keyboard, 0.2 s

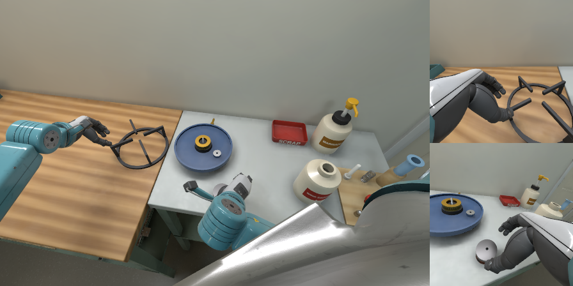R 36 530 239, -25 92 30, 77 0 64, 72, tips 15 4 124, 24 90 125, 7 91 125. L -355 495 409, 37 91 22, 51 0 -86, 37, tips 15 -21 124, 21 -72 125, 4 -73 125. Base. Head -28 52. Camera 608, 0 79 62, 100 0 0

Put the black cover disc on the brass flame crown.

R> a1 f4 w1 L> x1
